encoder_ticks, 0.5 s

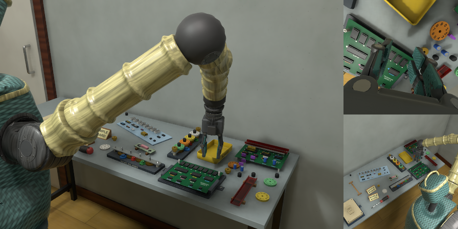R joints 161 50 -5 114 -60 -53 5, 597 -527 93, 0 1 -100, 23 -97 0, 44. Torso joints 546. Base. Camera -483 -908 715, 82 43 -38, 46 -89 0
3885,2617,1987,3341,1371,1445,2105,44,546,0,0,2048

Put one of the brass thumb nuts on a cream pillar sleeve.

3863,2608,1939,3269,1419,1468,2238,44,547,0,0,2048
